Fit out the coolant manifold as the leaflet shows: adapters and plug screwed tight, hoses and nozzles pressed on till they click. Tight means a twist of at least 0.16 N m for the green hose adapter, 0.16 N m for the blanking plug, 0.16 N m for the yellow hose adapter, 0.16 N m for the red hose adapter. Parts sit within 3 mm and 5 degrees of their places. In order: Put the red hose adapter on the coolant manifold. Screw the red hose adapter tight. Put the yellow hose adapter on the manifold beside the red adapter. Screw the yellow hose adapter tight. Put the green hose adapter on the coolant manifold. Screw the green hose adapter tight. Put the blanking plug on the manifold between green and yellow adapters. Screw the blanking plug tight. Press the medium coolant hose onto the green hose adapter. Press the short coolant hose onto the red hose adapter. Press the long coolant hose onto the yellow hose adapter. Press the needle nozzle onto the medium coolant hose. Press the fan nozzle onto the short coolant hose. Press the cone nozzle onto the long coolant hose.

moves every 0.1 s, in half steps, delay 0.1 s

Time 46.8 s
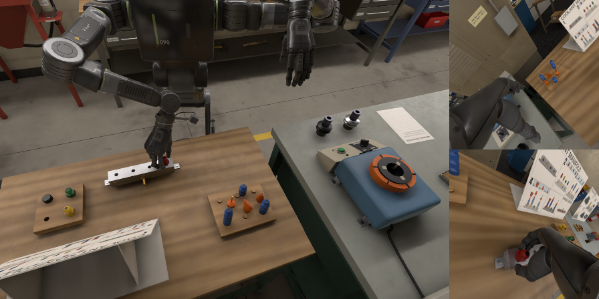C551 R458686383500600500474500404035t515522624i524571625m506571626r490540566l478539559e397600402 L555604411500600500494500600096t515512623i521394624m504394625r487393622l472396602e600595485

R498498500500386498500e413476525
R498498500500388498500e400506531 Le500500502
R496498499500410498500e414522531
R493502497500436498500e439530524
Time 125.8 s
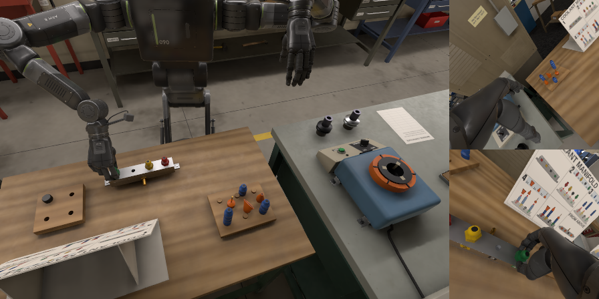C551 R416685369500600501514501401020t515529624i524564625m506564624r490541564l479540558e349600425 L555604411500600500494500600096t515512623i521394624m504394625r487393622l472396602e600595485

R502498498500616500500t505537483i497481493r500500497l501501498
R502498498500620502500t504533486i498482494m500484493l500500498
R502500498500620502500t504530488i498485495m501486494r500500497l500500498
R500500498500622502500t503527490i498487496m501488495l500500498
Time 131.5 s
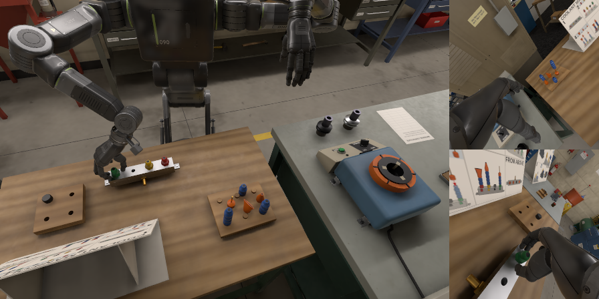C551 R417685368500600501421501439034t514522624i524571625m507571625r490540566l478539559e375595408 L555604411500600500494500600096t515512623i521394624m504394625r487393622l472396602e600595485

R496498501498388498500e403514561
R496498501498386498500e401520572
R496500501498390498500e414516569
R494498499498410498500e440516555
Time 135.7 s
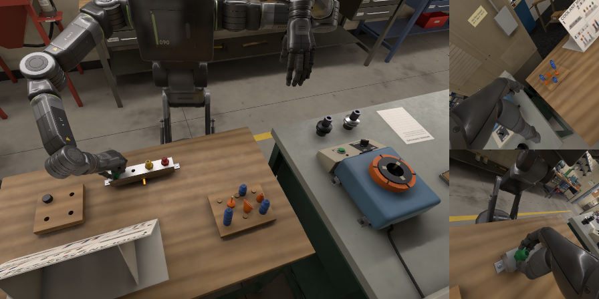C551 R416686368500600500564500577019t515529624i524565625m506563625r490543556l478542551e371616411 L555604411500600500494500600096t515512623i521394624m504394625r487393622l472396602e600595485

R496500503500620500500
R496500503500618500500t502518494i498488496
R496498503498594498500m499492497
R498498502498568498500t502520494m499491497
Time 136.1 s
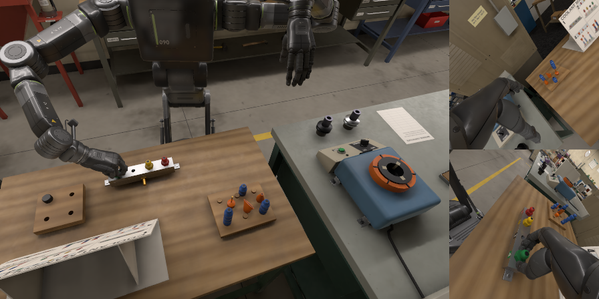C551 R416686368499600501600501506020t515529624i524564625m506563625r490543556l478542551e352615424 L555604411500600500494500600096t515512623i521394624m504394625r487393622l472396602e600595485

R498498502498536498500
Rt502517495i498490497m500492497
R500498500500502500500t502513496i498491497m501494497
hold
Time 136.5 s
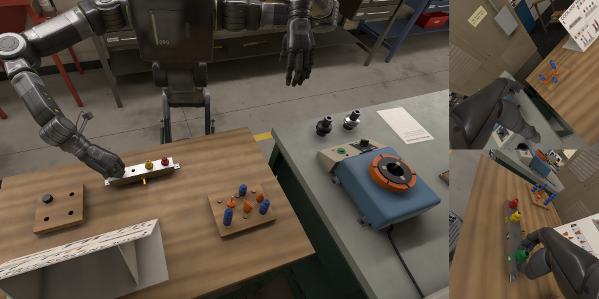C551 R416686368501600500597499474020t515529624i524564625m506563625r490543556l478542551e347612429 L555604411500600500494500600096t515512623i521394624m504394625r487393622l472396602e600595485

Rm500494498
R498498502t501507498i499496499m500497499
R500498502500498500500t500501500i500500501m499500500
Rt500499500i500501500m500501500
R500500502500498500500t500499500i500501500m500502500
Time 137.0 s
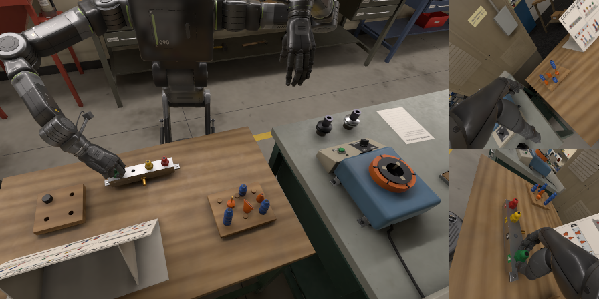C551 R416685368501600500597499475022t515527624i524565626m506563625r490543556l478542551e347612429 L555604411500600500494500600096t515512623i521394624m504394625r487393622l472396602e600595485

R500500502500494500500t500499500i500502500m500502500
R500500502500490500500t500498500i500503500m500503500
R500498500500466500500t500495500i500505500m500506500r500500503l501498502
R498498500500428500500r500499504l500499503
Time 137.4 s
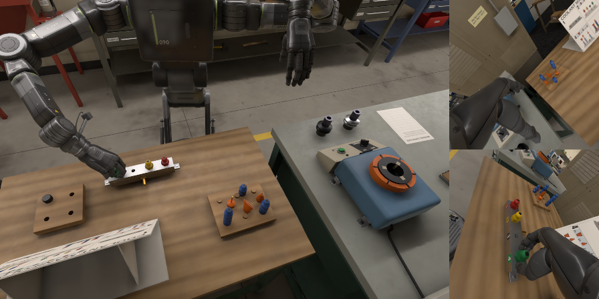C551 R416686369501600500598500478026t515525624i524567626m506566625r490543556l478542551e347613429 L555604411500600500494500600096t515512623i521394624m504394625r487393622l472396602e600595485

R500500498500396500500t500498500r500498507l501498506
R502500498500382500500l500500504e587510428
R502498500500378500500r500500504l500500502
R500496500500378500500r500500502l500500502
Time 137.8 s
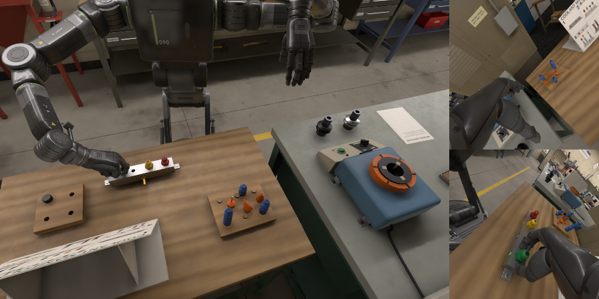C551 R416686368501600500593500537034t515522624i524571626m506571625r490541562l479540556e358616419 L555604411500600500494500600096t515512623i521394624m504394625r487393622l472396602e600595485

R500498502500376500500r500500502
R500498502500376502500
R500498502498378502500r500500502l500500501
R498498502498376502500
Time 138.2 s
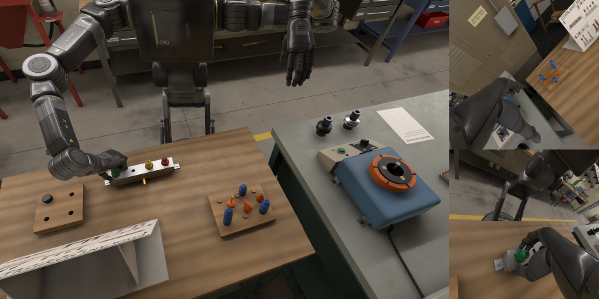C551 R417686368502600500536499593034t515522624i524571626m506571625r490541565l478540558e378616408 L555604411500600500494500600096t515512623i521394624m504394625r487393622l472396602e600595485

R498496500498378502500
R498496500498376502500l501499501e536462484
R498498500498376502500
R496498503498378502500e503450493
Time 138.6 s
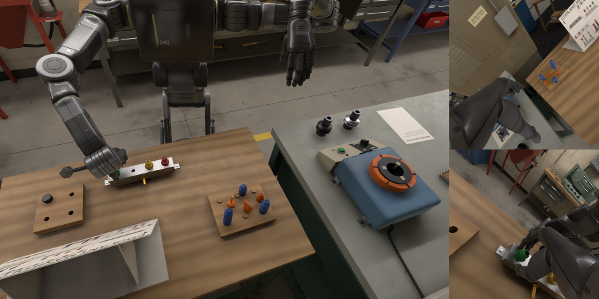C551 R417686368501600500455500589034t515522624i524571626m506571625r490541566l478540559e388612404 L555604411500600500494500600096t515512623i521394624m504394625r487393622l472396602e600595485

R497500505500376500500
R496496503500378500500
R496498503500378500500
R496498503498380500500e454466514
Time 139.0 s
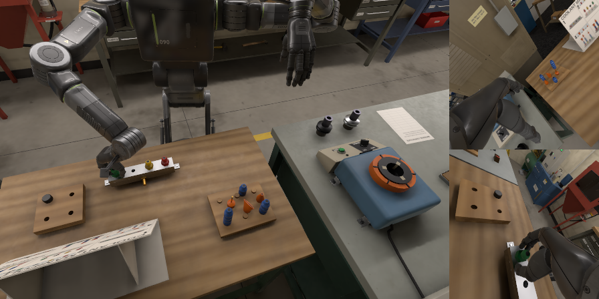C551 R417686368501600500403501526034t515522624i524571626m506571625r490541566l479539559e386603404 L555604411500600500494500600096t515512623i521394624m504394625r487393622l472396602e600595485

R496498503498378500500
R498498502500380500500
R498498502500378500500
R498498502500380498500e413490547
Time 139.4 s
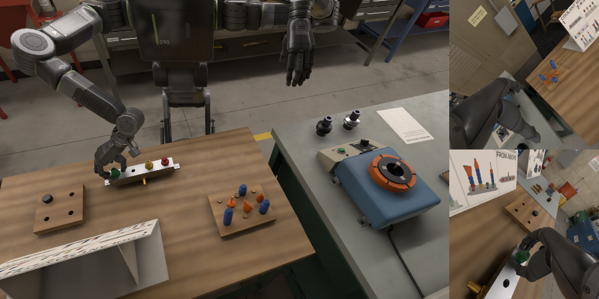C551 R417686369500600500415500447034t515522624i524571626m506571625r490541566l479539559e376596407 L555604411500600500494500600096t515512623i521394624m504394625r487393622l472396602e600595485

R496498503500378498500e397508562 Le500502498
R496500501500378498500e391526575
R496498501498390498500e409526572
R496498499498416498500e435526558
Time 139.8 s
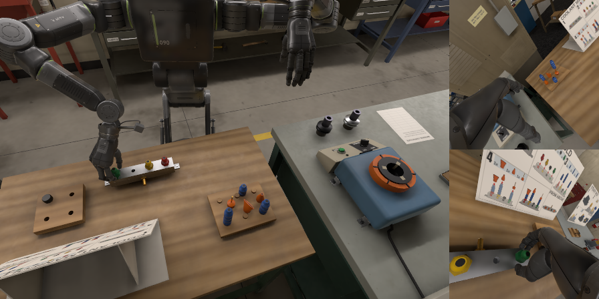C551 R417686369500600501482501402034t515522624i524571626m506571625r490541566l479539559e358596418 L555604411500600500494500600096t515512623i521394624m504394625r487393622l472396602e600595485

R495498497498448498500
R497498496500476498500e481512519
hold
hold
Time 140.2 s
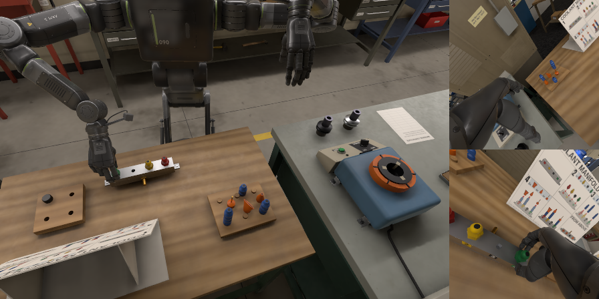C551 R416685369500600500524500403034t515522624i524571626m506571625r490541566l479539559e349599425 L555604411500600500494500600096t515512623i521394624m504394625r487393622l472396602e600595485

hold
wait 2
R498500500t500505500i499494500m500495500
R496500501500502500500
Ri500494500m500495500
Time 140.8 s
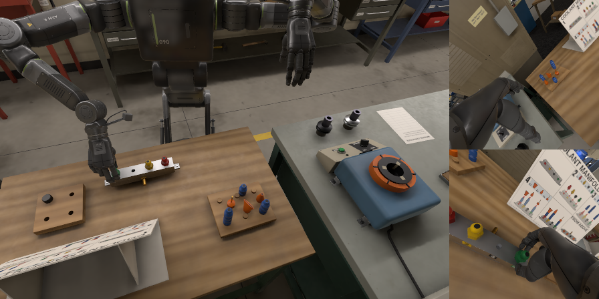C551 R416685369500600500524500403032t515523624i524570626m506570625r490541566l479539559e348600426 L555604411500600500494500600096t515512623i521394624m504394625r487393622l472396602e600595485

R498498500500504500500t500504500i500495500m500495500
R498498500500506500500t501505499i500496499m500498499r500500499
R500498500500512500500t502516496i499491497m500494497r500500497l500500498
R500500502500526500500t503524492i498487496m500491496l501500497
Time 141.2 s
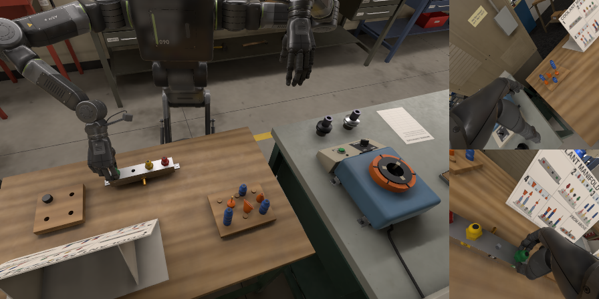C551 R416685369500600500522500402023t515526624i524565626m506564625r490541566l479539559e348600426 L555604411500600500494500600096t515512623i521394624m504394625r487393622l472396602e600595485

R500498502500544500500t503525491i498487495m500490496r500500497
R500498500500574500500r500500497l501501497
R502498500500600500500t504525491i497486495m499490496r500500497e556522450
R502498500500616500500t504522493i497487496m499491497r500500497l500500498
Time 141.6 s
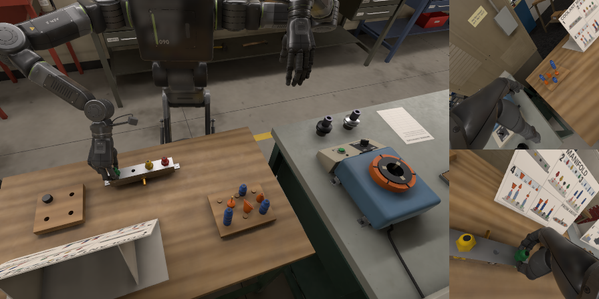C551 R416686369501600500493500400020t514529624i525564625m507563624r490540563l479539556e352603423 L555604411500600500494500600096t515512623i521394624m504394625r487393622l472396602e600595485

R502498498500618502500t504524491i497486495m499491496r500500497l500500498
R502498498500620502500t504525490m500490496l500500498
R502498498500620502500m500491496r500501497l500501498
R502498498500620500500t504524491l500501498e581520462
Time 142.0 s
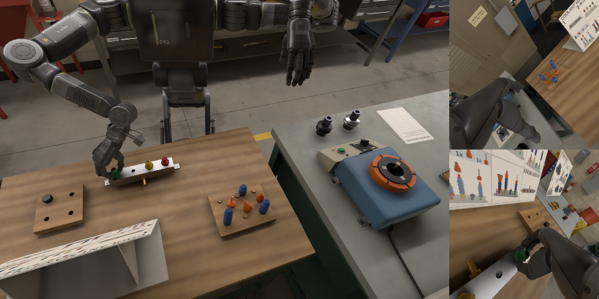C551 R416686369501600500424500435020t514529624i523564625m506563624r490540559l479540553e367609413 L555604411500600500494500600096t515512623i521394624m504394625r487393622l472396602e600595485

R502498498502620500500e581488462
R502498498502622500500t504523492m500491497r500501498l500501499e581466464
R499498496502620500500e570464472
R499498496500622500500e554484483
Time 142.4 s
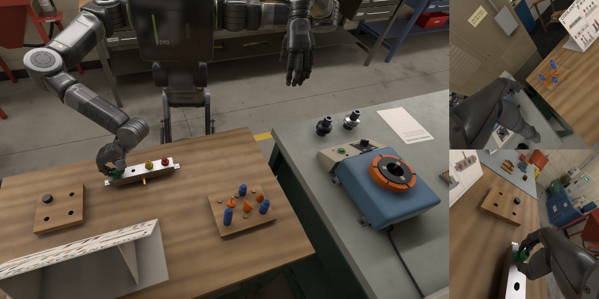C551 R417686369500600500400500510020t514529623i523564625m506563624r490541557l478541551e382609406 L555604411500600500494500600096t515512623i521394624m504394625r487393622l472396602e600595485

R499498496500620500500t504522492r499502499
R497498496500620498500
R497498496500620498500
R497498496498620498500
